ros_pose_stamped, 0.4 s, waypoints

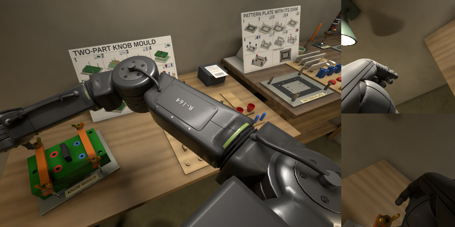R 612 113 117, 19 12 -98, 97 -15 17, 23, tips 13 15 104, 13 64 105, 5 37 62, -8 33 55, -18 33 50. L 476 344 345, 0 0 -100, -100 0 0, 81, tips 13 10 103, 18 -89 104, 3 -90 105, -11 -90 102, -24 -88 86. Base. Head -38 46. Camera 117 -48 534, 55 -43 -72, -62 -78 0
right_pose: {position: {x: 0.6119, y: 0.1130, z: 0.1173}, orientation: {x: 0.751, y: 0.651, z: 0.108, w: 0.017}}
right_gripper: {position: 0.0230}
right_thumb: {thumb_x: 0.0125, thumb_y: 0.0147, thumb_z: 0.1040}
right_index: {index_x: 0.0126, index_y: 0.0637, index_z: 0.1051}
right_middle: {middle_x: 0.0053, middle_y: 0.0368, middle_z: 0.0623}
right_ring: {ring_x: -0.0079, ring_y: 0.0333, ring_z: 0.0554}
right_little: {little_x: -0.0177, little_y: 0.0329, little_z: 0.0503}
left_pose: {position: {x: 0.4764, y: 0.3440, z: 0.3448}, orientation: {x: 0.707, y: -0.707, z: 0.000, w: 0.002}}
left_gripper: {position: 0.0806}
left_thumb: {thumb_x: 0.0126, thumb_y: 0.0103, thumb_z: 0.1033}
left_index: {index_x: 0.0177, index_y: -0.0890, index_z: 0.1043}
left_middle: {middle_x: 0.0034, middle_y: -0.0895, middle_z: 0.1052}
left_ring: {ring_x: -0.0106, ring_y: -0.0901, ring_z: 0.1021}
left_little: {little_x: -0.0237, little_y: -0.0879, little_z: 0.0857}
base: {forward: 0.0000, left: 0.0000, turn_left: 0.000}
head: {pan: -0.669, tilt: 0.797}

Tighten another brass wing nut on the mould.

right_pose: {position: {x: 0.6090, y: 0.0771, z: 0.1373}, orientation: {x: 0.570, y: 0.818, z: 0.082, w: -0.010}}
right_gripper: {position: 0.0231}
right_thumb: {thumb_x: 0.0126, thumb_y: 0.0141, thumb_z: 0.1040}
right_index: {index_x: 0.0123, index_y: 0.0636, index_z: 0.1050}
right_middle: {middle_x: 0.0054, middle_y: 0.0370, middle_z: 0.0625}
right_ring: {ring_x: -0.0080, ring_y: 0.0333, ring_z: 0.0554}
right_little: {little_x: -0.0181, little_y: 0.0330, little_z: 0.0504}
left_pose: {position: {x: 0.4763, y: 0.3431, z: 0.3450}, orientation: {x: 0.707, y: -0.707, z: 0.000, w: 0.000}}
base: {forward: 0.0001, left: 0.0002, turn_left: 0.001}
